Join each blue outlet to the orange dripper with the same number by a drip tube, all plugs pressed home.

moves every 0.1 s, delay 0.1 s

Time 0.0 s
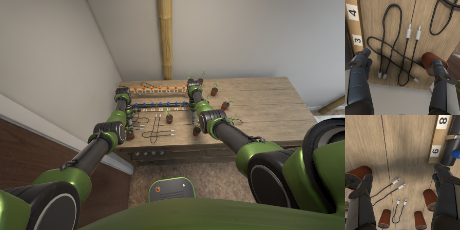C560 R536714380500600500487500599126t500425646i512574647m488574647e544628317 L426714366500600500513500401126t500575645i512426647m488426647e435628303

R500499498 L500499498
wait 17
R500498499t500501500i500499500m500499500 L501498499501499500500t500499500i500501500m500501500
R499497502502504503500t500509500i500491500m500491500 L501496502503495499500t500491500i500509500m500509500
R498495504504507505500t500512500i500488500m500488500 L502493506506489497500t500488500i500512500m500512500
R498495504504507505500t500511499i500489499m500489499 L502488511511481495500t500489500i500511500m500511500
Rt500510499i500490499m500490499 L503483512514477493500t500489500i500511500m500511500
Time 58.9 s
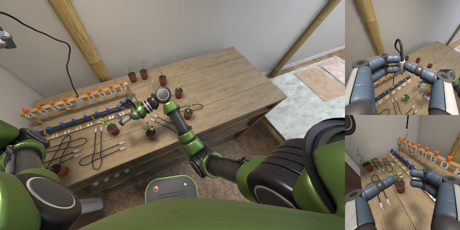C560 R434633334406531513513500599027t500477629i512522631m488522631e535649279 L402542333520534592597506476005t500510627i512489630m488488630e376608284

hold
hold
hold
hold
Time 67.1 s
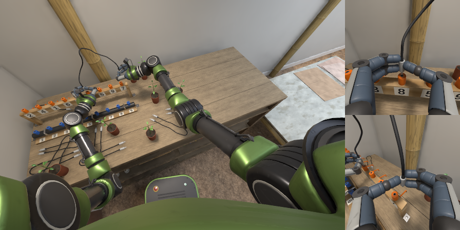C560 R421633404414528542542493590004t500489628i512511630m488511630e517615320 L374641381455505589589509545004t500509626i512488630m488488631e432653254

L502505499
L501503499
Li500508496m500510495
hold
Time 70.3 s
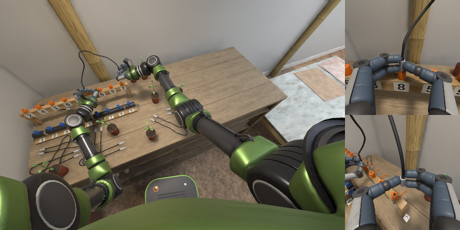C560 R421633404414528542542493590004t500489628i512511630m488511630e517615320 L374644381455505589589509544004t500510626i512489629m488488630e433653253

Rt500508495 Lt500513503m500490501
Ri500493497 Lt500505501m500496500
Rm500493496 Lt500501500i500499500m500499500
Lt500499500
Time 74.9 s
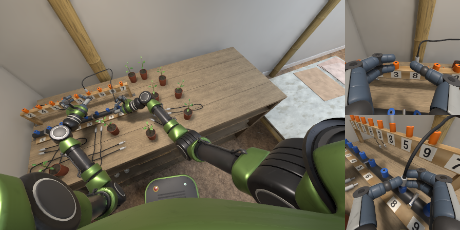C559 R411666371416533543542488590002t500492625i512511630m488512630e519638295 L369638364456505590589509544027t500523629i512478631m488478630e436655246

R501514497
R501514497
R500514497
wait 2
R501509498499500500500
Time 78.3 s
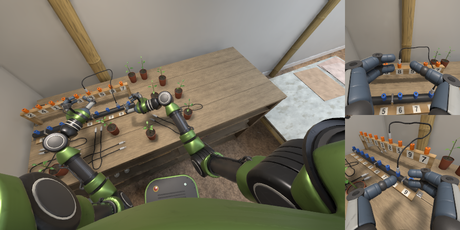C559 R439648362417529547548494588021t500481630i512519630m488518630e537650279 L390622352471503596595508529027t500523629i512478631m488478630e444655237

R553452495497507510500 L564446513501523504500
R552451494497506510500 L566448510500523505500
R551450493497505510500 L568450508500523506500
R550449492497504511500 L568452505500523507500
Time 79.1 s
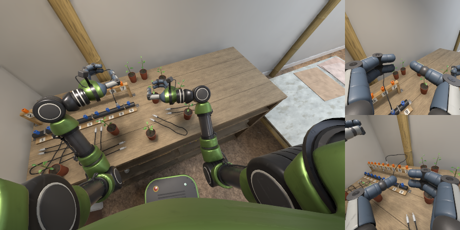C559 R476613358419513556558514580021t500481630i512519630m488518630e549653269 L438587358524503597595522476027t500523629i512478631m488478630e431651262

R549448489498501508500 L571456490501519508500
R549449488499500507500 L571456488502518508500
R549451488500499506500 L570456486502517507500
R549453487500498505500 L569456484503516506500
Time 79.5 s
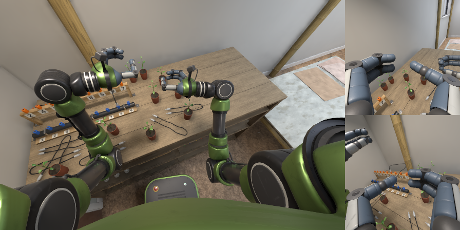C559 R493595354419507558557522579021t500481630i512519630m488518630e552653272 L463572355545505589584532456027t500523629i512478631m488478630e431643282

R549456487 L568456482502515504500
R550459486501499501500 L568455480502514503500
R550461485501499500500 L567455479502513502500
R550464484501499498500 L566454477501512501500
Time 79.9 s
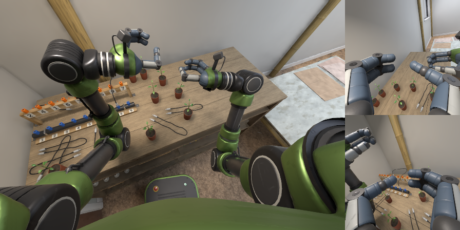C560 R511579350417504556555524580020t500481630i512519630m488518630e558650282 L488556349560506579572538442027t500523629i512478631m488478630e442631301

R550467484501500496500 L564453475500511500500
R550469484501501494500 L563453473499511498500
R550471483500502493500 L562453471498510498500
R551473482500504492500 L561453470496509497500
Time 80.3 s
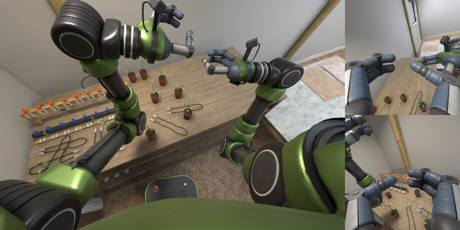C560 R529567344417506556556521580020t500481630i512519630m488518630e570644292 L511540340571507570563539433027t500523629i512478631m488478630e461615313

R551474480499505491500 L560452468495508497500
R551475479499507491500 L560453467493508497500
R550475477498508490500 L559454466492507497500
R550475476497509490500 L558455464490506497500
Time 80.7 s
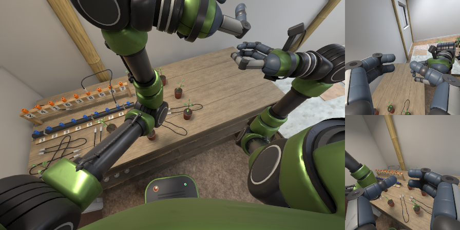C560 R547558338422516561562516576020t500481630i512519630m488518630e587635298 L533524330578509562557532424027t500523629i512478631m488478630e483599314

R550475474497510490500 L558456462489505498500
R549475472496512490500 L557457459488505499500
R547475469496514489500 L557458457487504499500
R545474467495515489500 L555460454486503500500
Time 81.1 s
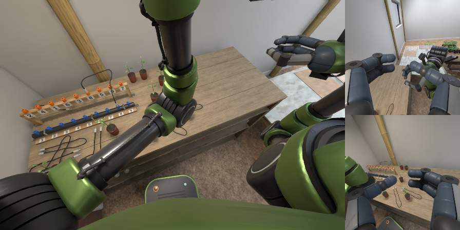C560 R566550330432527569573510568020t500481630i512519630m488518630e608622296 L555508317582515555552520417027t500523629i512478631m488478630e504582306

R542474466495515490500 L552463452486502501500
R537476466495515491500 L547467452486502502500
R531478467495514492500 L541472454488501502500
R524480471496513494500 L534477459489501503500
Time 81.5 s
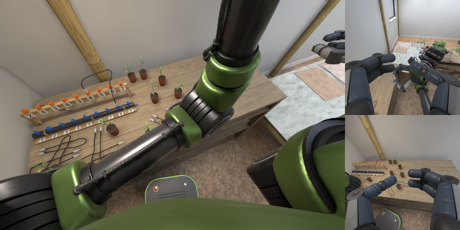C559 R582541319450539577585504553020t500481630i512519630m488518630e627606286 L574496301583526549549506413027t500523629i512478631m488478630e520566290

R519482475496511495500 L527482465491500503500
R513487482497508497500 L517488476494500502500
R507492488498506498500 L509493486
R503496494 L503497494499500500500
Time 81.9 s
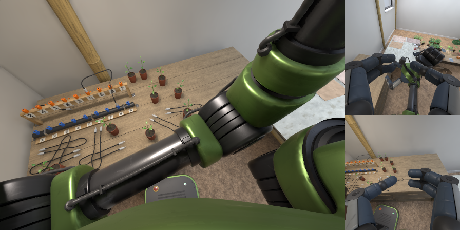C559 R590535310464546581592501540020t500481630i512519630m488518630e636594274 L585489289582535545549498413027t500523629i512478631m488478630e527556278

hold
hold
hold
hold
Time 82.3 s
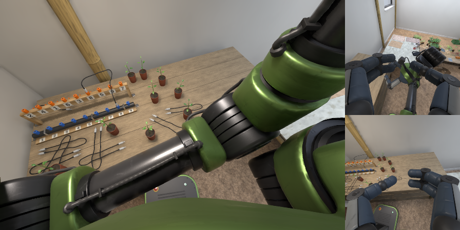C559 R591535309467547582593501537020t500481630i512519630m488518630e638593272 L586488288582535544549497413027t500523629i512478631m488478630e528555276

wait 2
R497499499 L497500498
R496499499 L496500497
R496499498 L496500497
hold
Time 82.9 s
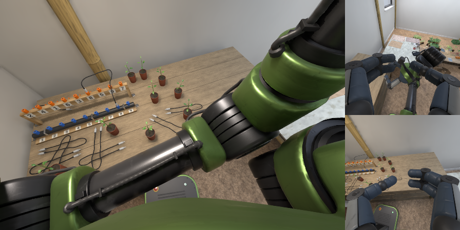C559 R591535309467547582593501537020t500481630i512519630m488518630e638593272 L586488288582535544549497413027t500523629i512478631m488478630e528555277

hold
hold
hold
hold
B499501505
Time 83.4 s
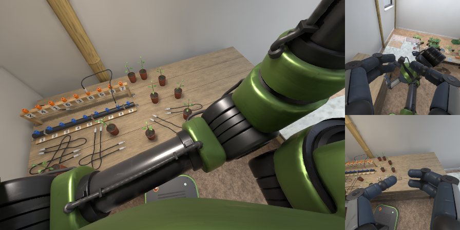C559 R590534308467547582593501537020t500481630i512519630m488518630e638593272 L585489287582535544549497413027t500523629i512478631m488478630e528555276

B498504513
B497507524
R496499498500500499500 B497510534
B495513545
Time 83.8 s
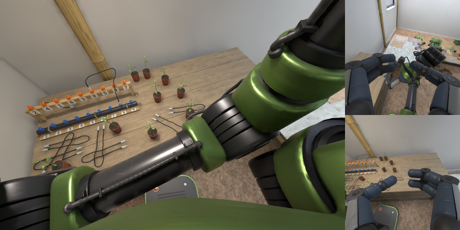C559 R590535308467547582593501537020t500481630i512519630m488518630e637593272 L585489287582535544549497413027t500523629i512478631m488478630e527555276

L496499499 B494516553
R498499499 B493518561
B492519567
B490520572
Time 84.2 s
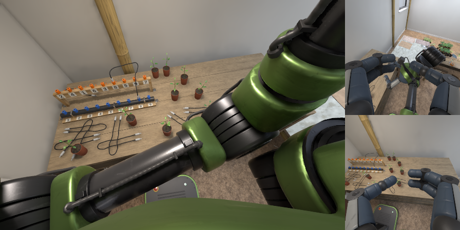C559 R590535308467547582593500537020t500481630i512519630m488518630e638593272 L585488287582535544549497413027t500523629i512478631m488478630e527555276

B490521576
B490522579
B490523581
B490523581
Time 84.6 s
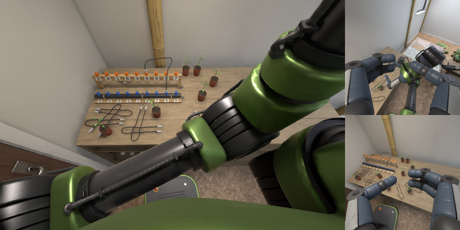C559 R590535308467547582593500537020t500481630i512519630m488518630e638593272 L585489287582535544548497413027t500523629i512478631m488478630e528555276

B490522579
B490521575
B491520571
B492519566
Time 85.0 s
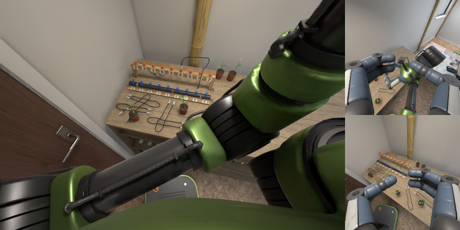C560 R590535308467547582593500537020t500481630i512519630m488518630e638593271 L585488287582535544548497413027t500523629i512478631m488478630e528555276

B493517559
B494514550
B495511541
B497509532
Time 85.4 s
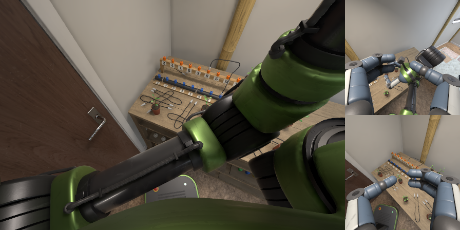C559 R591535308467547582593500537020t500481630i512519630m488518630e638593272 L585488287582535544548497413027t500523629i512478631m488478630e528555276

B498507522
B499503511
B501500507
B505498514
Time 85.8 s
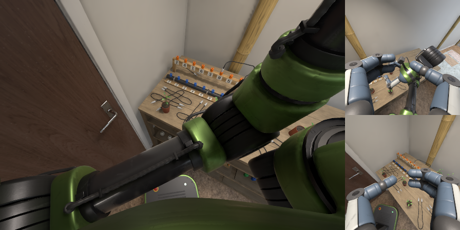C559 R591535308467547582593500537020t500481630i512519630m488518630e638593272 L586488287582535544548497413027t500523629i512478631m488478630e528555276

B510497529
B515496544
B520496555
B524496564
